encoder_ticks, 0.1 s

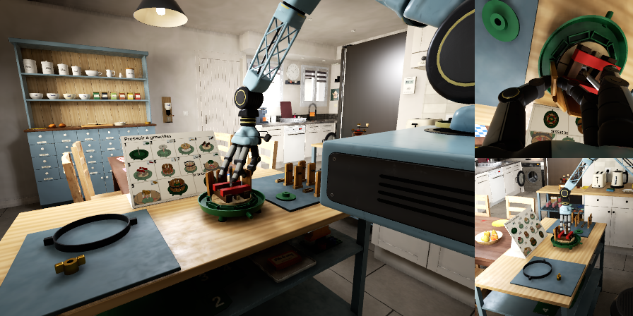R joints 23 45 19 103 -17 36 -95, 716 -85 126, -1 6 -100, -17 98 6, 8, tips 0 -17 175, 30 99 176, 0 14 178, -30 104 172. Torso joints 609. Camera 8 475 360, 79 -58 -19, -59 -81 -2
2307,2561,2262,3217,1855,2461,966,8,0,-17,175,30,99,176,0,14,178,-30,104,172,609

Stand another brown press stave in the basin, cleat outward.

2307,2560,2262,3217,1855,2462,966,14,0,-22,175,30,109,170,0,19,177,-30,109,170,609
